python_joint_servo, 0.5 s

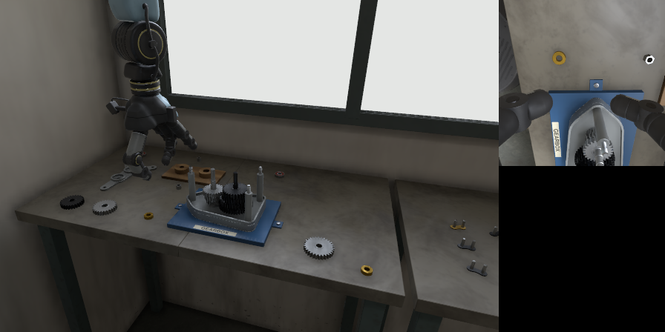R joints -48 64 -1 114 39 0 -23, 424 384 120, 2 1 -100, 85 52 2, 57, tips 0 -41 165, 30 124 157, 0 39 167, -30 124 157. Torso joints 837. Camera 147 -300 463, 57 70 -43, 78 -63 1
arm.servo_j([-0.829, 1.118, -0.014, 1.997, 0.684, 0.007, -0.409])
arm.gripper.move(0.057)
arm.move_thumb(0.000, -0.041, 0.165)
arm.move_index(0.030, 0.124, 0.157)
arm.move_middle(0.000, 0.039, 0.167)
arm.move_ring(-0.030, 0.124, 0.157)
torso.move(0.837)

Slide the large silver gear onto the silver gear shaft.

arm.servo_j([-1.024, 1.234, -0.011, 1.896, 0.787, -0.004, -0.285])
arm.move_thumb(0.000, -0.041, 0.164)
arm.move_index(0.030, 0.124, 0.158)
arm.move_ring(-0.030, 0.124, 0.158)
